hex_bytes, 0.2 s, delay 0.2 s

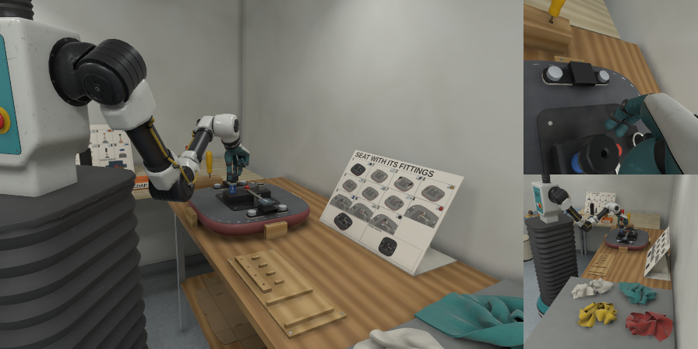R -99 324 1203, 0 100 0, 27 0 96, 61, tips 14 9 124, 24 85 125, 6 84 125, -10 41 62, -22 39 57. Base. Camera 473, 0 26 97, 100 -2 0

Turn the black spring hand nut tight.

8187A46A58008008005E08008008008008008008008008008007F48037FC7FE811800800800
